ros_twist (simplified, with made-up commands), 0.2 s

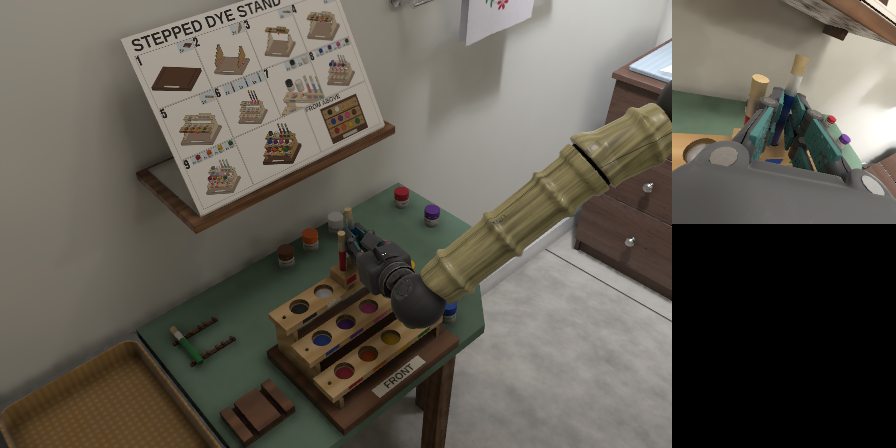R 763 -246 210, 81 -56 -20, -56 -83 6, 13. Base. Camera 315 522 976, 42 -65 -63, -86 -51 -4

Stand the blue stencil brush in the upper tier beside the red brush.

twist: {linear: {x: -0.014, y: 0.006, z: -0.014}, angular: {x: -0.12, y: -0.27, z: 0.00}}
gripper: {position: 0.000}
cmd_vel: {linear: {x: 0.000, y: 0.000}, angular: {z: 0.00}}
